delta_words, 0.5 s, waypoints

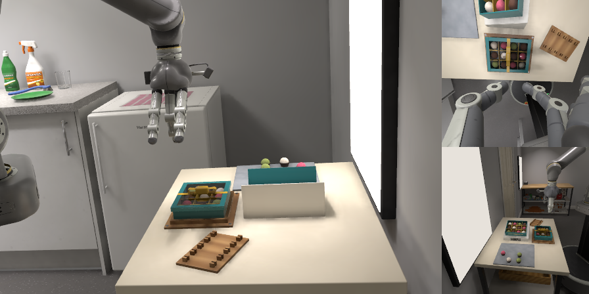R -132 288 1166, 0 100 -3, -12 -3 -99, 28, tips 0 -26 176, 30 125 157, 0 25 179, -30 124 157. Base. Camera 515, -2 28 96, 100 9 0

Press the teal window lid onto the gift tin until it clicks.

done
